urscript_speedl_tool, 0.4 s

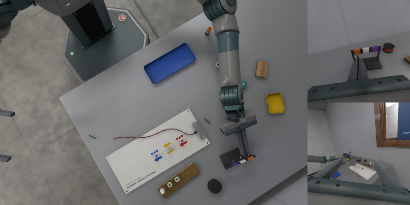R -431 783 -1, 99 7 -15, -17 30 -94, 128. L 365 1050 -61, 33 52 -79, -93 0 -38, 4. Base. Camera 1892, 0 99 13, 100 0 0

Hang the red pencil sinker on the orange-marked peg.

speedl(in_tool([0.000, 0.000, 0.000, 0.00, 0.00, 0.00]), a=5) # right
rq_move(0) # right
speedl(in_tool([0.000, 0.001, 0.000, 0.00, 0.00, 0.00]), a=5) # left
rq_move(227) # left
set_base([0.000, 0.000, 0.000])
